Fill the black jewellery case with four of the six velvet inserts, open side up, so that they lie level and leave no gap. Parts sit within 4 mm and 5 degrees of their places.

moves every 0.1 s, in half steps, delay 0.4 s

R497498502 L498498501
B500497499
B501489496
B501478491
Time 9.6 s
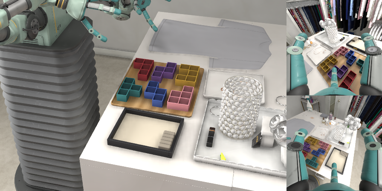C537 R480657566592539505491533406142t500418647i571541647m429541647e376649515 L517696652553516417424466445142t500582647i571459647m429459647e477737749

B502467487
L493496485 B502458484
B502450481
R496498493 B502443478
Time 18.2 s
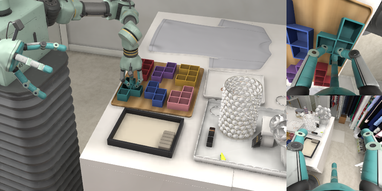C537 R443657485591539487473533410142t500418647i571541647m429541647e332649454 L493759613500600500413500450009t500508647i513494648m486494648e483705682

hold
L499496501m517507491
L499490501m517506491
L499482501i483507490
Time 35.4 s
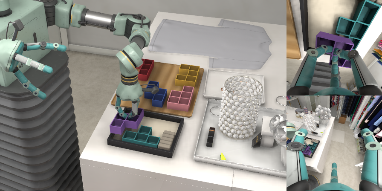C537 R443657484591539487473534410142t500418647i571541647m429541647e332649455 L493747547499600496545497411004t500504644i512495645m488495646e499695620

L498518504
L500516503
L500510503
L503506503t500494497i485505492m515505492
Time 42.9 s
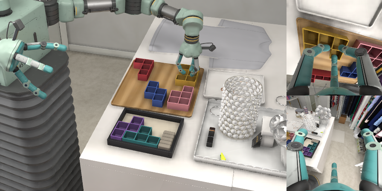C537 R443657485591539487473533410142t500418647i571541647m429541647e332649454 L555751627500600500550501413027t500521646i519489647m481490647e495688664

L499500501
L499504501
L499514501
L497520500
L497526500
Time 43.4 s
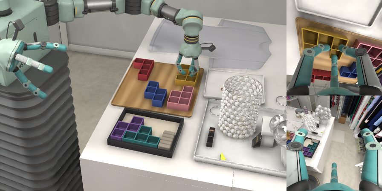C537 R443657485591539487473533410142t500418647i571541647m429541647e332649454 L554751626500600500550500413027t500521646i519489647m481490647e495688664

L497528500t500497500i496502500m504502500
L499524501t500496500m505502500
L497518503t500496501i495503500m505502500
Lt500496501i495503500m505503500
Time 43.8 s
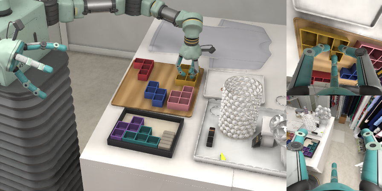C537 R443657485591539487473533410142t500418647i571541647m429541647e332649454 L554754626500600500550501413027t500521646i519489647m481490647e495689664

L496502504t500495500i495503500m505503500
L496498504t500494500i499500500m503502500
L494498505t500494499i500500499m501500499
Lt500494500
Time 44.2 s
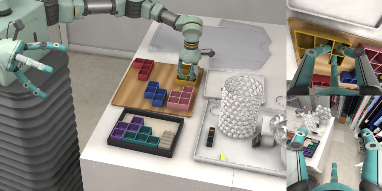C537 R443657485591539487473533410142t500418647i571541647m429541647e332649454 L554759626500600500550501413018t500517647i515491647m485491647e495691663

Lt500495500
Lt500495500
Lt500499498i496502498m505502498
Lt500496497i491504496m510505496
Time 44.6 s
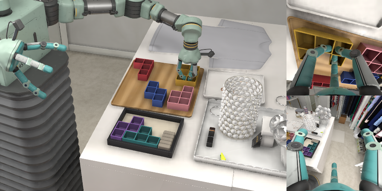C537 R443657485591539487473533410142t500418647i571541647m429541647e332649454 L554759627500600500550500413011t500510647i514493647m487493647e495692664

Lt500493495i486507493m515508492
Lt500491495i484507491m516508491
L499496501
L499490501i485506492
L499480501
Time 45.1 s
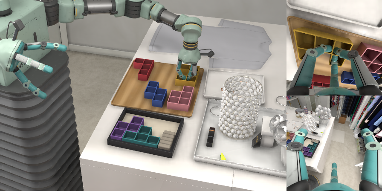C537 R443657485591539487473533410142t500418647i571541647m429541647e332649454 L554759627500600500550501413007t500505645i514494646m488494646e494692664

L497462500
L497446500
L493434495500496500500
L489434488500492500500
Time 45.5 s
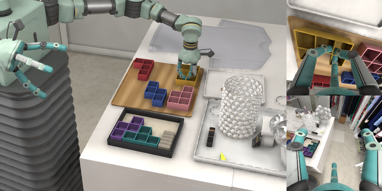C537 R443657485591539487473533410142t500418647i571541647m429541647e332649454 L554759627500600500550501413004t500504645i512495646m488495646e494692664

L474446464500478500500
L458462441501462501500
L439480413501446501500
L427490394501434501500
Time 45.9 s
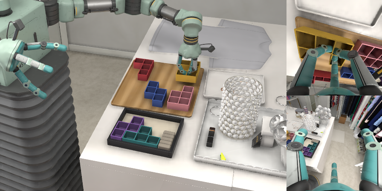C537 R443657485591539487473533410142t500418647i571541647m429541647e332649454 L554751627500600500550500414004t500504645i512495646m488495646e494687665

L419496382501426501500e516528451
L417496379503422503500
L417496376503422503500
L415496377503422503500
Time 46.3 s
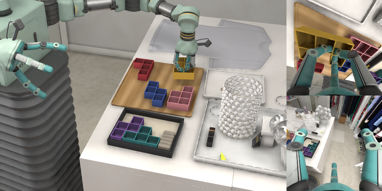C537 R443657485591539487473533410142t500418647i571541647m429541647e332649454 L548744618500600501566501425004t500504645i512495646m489495646e495685664

L415498377501422501500
L417498379501422501500
L417498379501422501500
L419500382504424502500
